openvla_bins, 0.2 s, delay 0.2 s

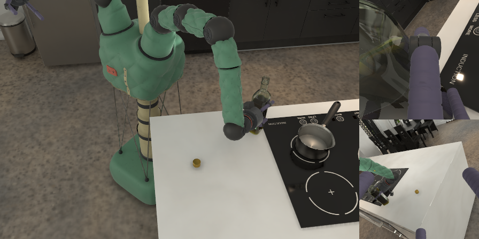R -500 -377 1146, 67 64 -38, -73 44 -53, 102. L 345 -45 1382, 61 -34 71, 77 46 -44, 85. Camera 1100, -1 -68 -73

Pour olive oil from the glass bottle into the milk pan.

129 128 128 128 128 128 255 140 113 118 141 126 140 189
